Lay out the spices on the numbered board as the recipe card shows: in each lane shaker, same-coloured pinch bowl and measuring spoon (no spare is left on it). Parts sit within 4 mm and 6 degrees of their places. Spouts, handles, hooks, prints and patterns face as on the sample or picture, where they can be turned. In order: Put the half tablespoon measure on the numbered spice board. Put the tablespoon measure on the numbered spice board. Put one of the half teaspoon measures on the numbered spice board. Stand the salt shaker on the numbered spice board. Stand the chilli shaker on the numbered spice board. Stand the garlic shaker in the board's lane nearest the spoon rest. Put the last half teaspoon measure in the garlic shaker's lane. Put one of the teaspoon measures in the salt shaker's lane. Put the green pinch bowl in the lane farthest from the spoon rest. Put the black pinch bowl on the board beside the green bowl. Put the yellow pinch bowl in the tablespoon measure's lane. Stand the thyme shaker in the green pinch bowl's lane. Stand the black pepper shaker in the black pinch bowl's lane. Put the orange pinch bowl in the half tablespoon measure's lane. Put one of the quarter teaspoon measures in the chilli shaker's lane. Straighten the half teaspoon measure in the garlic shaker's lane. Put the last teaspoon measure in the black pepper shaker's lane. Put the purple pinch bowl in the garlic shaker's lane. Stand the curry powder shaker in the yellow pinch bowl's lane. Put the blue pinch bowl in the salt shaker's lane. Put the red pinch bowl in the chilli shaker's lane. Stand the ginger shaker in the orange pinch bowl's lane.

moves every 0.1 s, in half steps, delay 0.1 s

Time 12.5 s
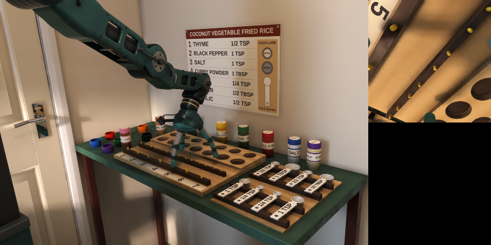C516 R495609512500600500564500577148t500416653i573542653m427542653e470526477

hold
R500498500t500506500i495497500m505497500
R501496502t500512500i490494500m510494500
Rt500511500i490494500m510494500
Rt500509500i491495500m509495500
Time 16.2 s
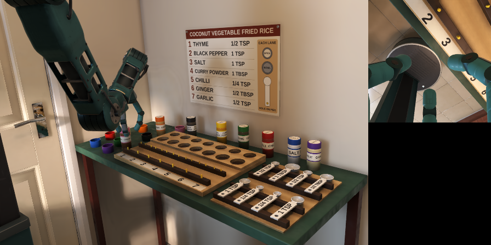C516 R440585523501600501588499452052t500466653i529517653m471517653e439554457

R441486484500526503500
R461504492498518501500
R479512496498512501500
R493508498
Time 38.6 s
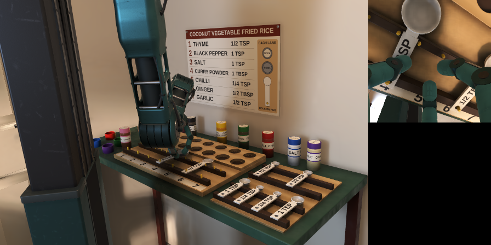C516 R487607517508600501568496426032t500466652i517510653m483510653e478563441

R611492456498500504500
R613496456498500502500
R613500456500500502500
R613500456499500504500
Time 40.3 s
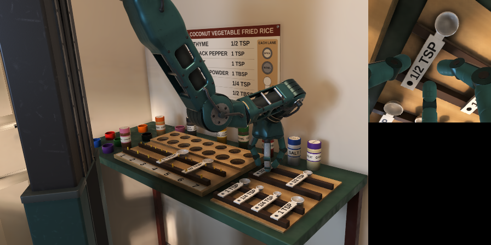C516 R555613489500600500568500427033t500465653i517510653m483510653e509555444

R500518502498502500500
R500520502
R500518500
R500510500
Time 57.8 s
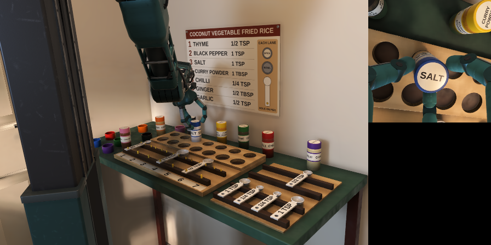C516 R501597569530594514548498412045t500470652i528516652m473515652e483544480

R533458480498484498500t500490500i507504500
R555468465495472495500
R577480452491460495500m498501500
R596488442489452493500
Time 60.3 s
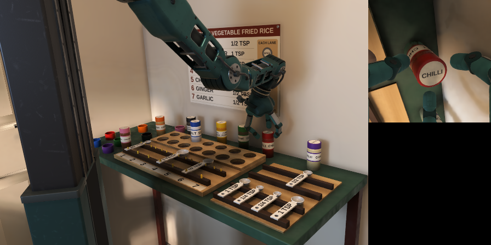C516 R564601532527593525595471505056t500465653i532518652m468518652e519536471

R502514500t500505500i496498500m504498500
R500504500t500505500i496498500m504498500
Rt500505500i496498500
Rt500505500i496498500m504498500
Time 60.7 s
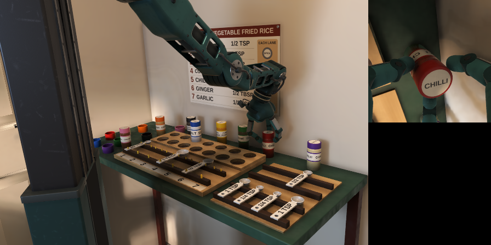C516 R565605532527593525595471505045t500471653i527516652m473516652e520534472

Rt500500499i501500500
Rt500499500m504498501
Rt500505498i494497498m503498499
Rt500512497i487492496m510494496
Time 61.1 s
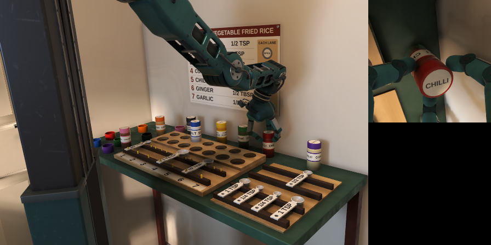C516 R565605532527593525595471505042t500472653i527516653m476514653e520534472

Rt500513496i485491494m512493494
Rt500511496
hold
Ri487493495
hold
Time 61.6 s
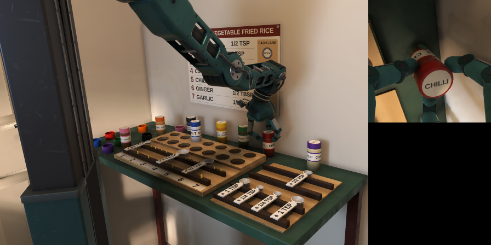C516 R565605532527593525595471505038t500475652i525515652m477513652e520534472

hold
R496484499500504500500
R488466500500512500500
R471460508499526504500
R452462514499542508500t500511496i486493495m512493495
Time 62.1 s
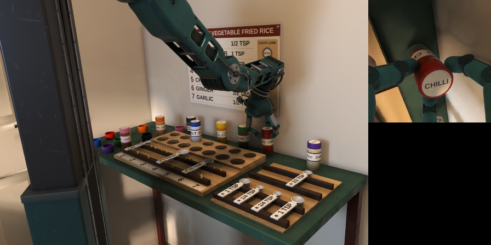C516 R563600532528593523596471499038t500475652i525515652m477513652e519537471

R441468519498556512500t500513495i484492494m514492494
R436476524498564512500t500514494i482491493m515491493
R434482526497568510500t500515494i481490492m516491492
R434486526497570508500i481491492
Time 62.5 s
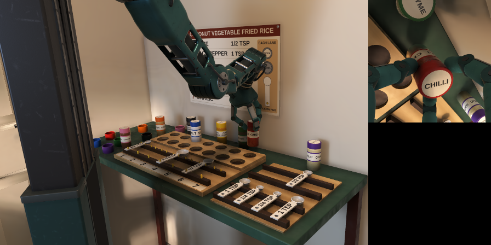C516 R550594537528595510589478459038t500475652i525514652m477513652e511542471

R432488525498572504500i481491492
R432488525496572501500i481491492
R432492523496570498500i481491492
R434496524497566496500i481491492m516491493
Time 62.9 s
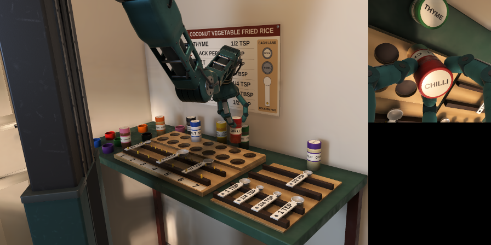C516 R536592542526596492556478420037t500475652i525514652m477513652e501544474

R445506521497558494500i481491492
R457516517497546494500i481491492
R473526509499528496500i481491492
R487528504500514498500i481491492
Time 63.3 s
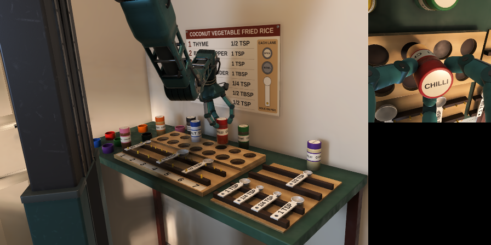C516 R524594546525594479520474405037t500475652i525514652m477513652e493543479

R496518499i481491492
Ri481492492
Ri481492492
Ri481492492
Ri481492492
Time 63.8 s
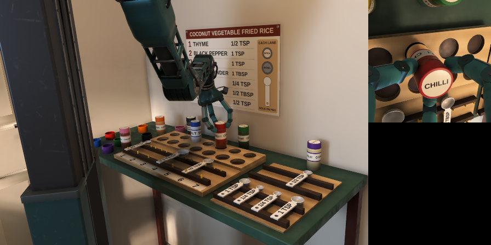C516 R523597546525594478516474405037t500475652i525514652m477513652e492544479

Ri481492492
R500502498i481492492
R500506498502500500500i481492492
R500508500i481492492
R500510500i481492492
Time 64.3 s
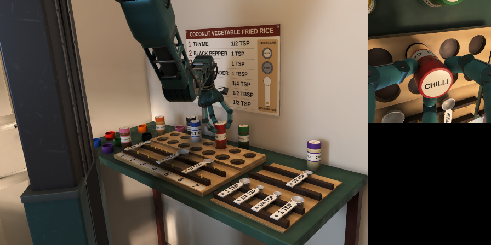C516 R523598546525595479516475405037t500475652i525514652m477513652e492544478

R500510500i480492492
R500510500i480492492
R500508500i480493492
Ri480493492m516492493
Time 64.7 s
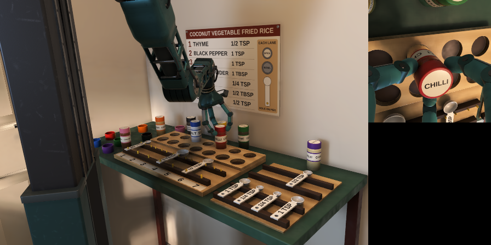C516 R523600546525595479516475405037t500475652i525514652m477513652e492544478

Ri480493492
Ri480493492
Ri481493493m515492494
Rt500507497i491497497m507496497
Rt500499500i500500501m500500501
R500498500i501500500m499500500
Rt500499500i501501500m499501500
R500490500t500498499i501501499m498501499
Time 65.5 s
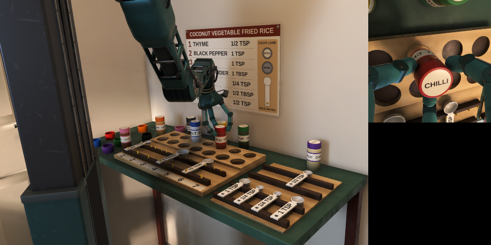C516 R523600546525595479516475405041t500473653i527515653m475514652e492544478

R500472498t500497500i502501500m497502500
R504458497500498500500t500490500i508504500m492505500
R511454491500494500500t500486500i511506500m489507500
R527458479504488502500i508505500m491505500
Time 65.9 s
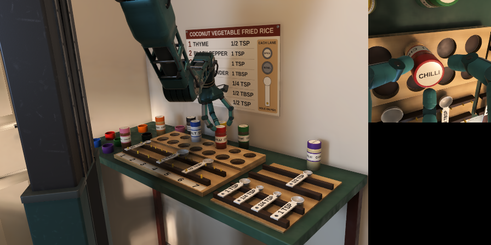C516 R524594545525595480517475405053t500466653i531518653m470517652e492544478

R547466466506480503500
R569476450506468501500t500498500
R587486437508460501500
R596492430508456501500
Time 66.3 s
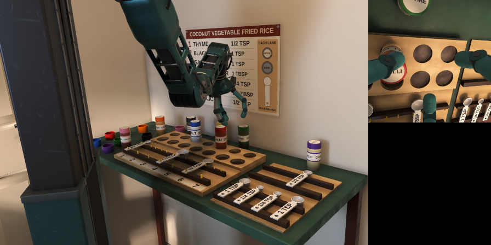C516 R536587537527596489536480409068t500458652i537521652m464521652e497547472

R600496428508454499500
R602500429509452495500
R602502429507452493500
R602502429507454491500
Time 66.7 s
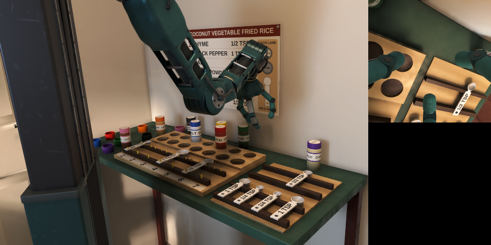C516 R558587522530595506565485425069t500458652i537521652m463521652e507549461

R602502427507454491500
R598504430506456489500
R591506435506458487500
R576514445506464489500
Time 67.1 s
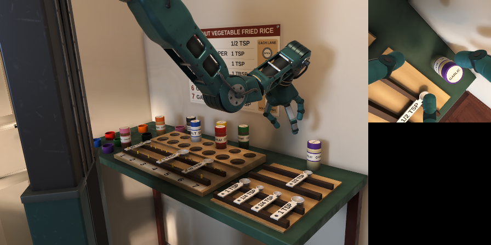C516 R580587507532592522585482450069t500458652i537521652m463521652e519546454

R560520457503474490500
R540524473501482492500
R522526487501490494500
R509522495
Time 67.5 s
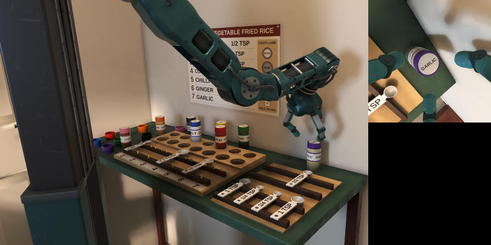C516 R591592499533590530591478466069t500458652i537521652m463521652e528542449

hold
hold
R500502500
R504516502t500505500i496497500m504498500
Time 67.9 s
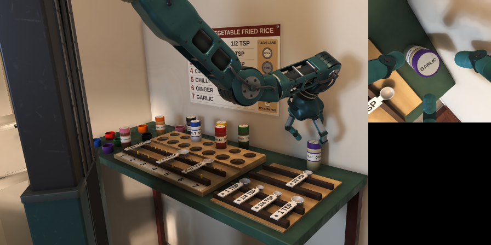C516 R592594498533589530591477466069t500458652i537521652m463521652e528542449

R507530505
R507540507502498500500
R507544507t500505500i496497500m504498500
R507538505i496497500m504498500
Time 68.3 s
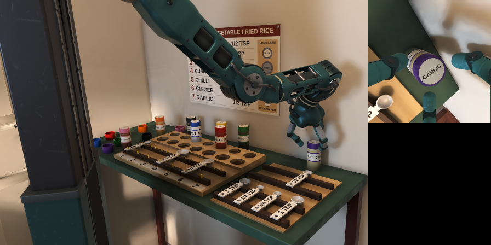C516 R593601499533589531592478467060t500462652i533519653m467519652e529540449

R505528505t500504500i496497500m504498500
R502514502t500504500i496497500m504498500
R500504500t500504500i496498500m504498500
Rt500504500i496497500m504498500
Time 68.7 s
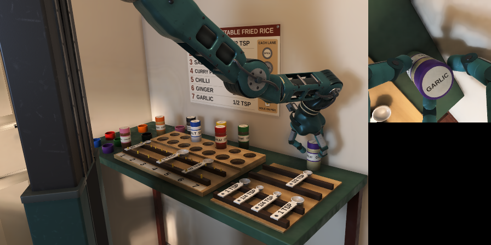C516 R594606500533589531592478467049t500468652i528516652m471517652e532537451

Rt500504500i496497500m504498500
Rt500504500i496497500m504498500
Rt500499500i500500499m504498500
Rt500503499i495497498m504498499
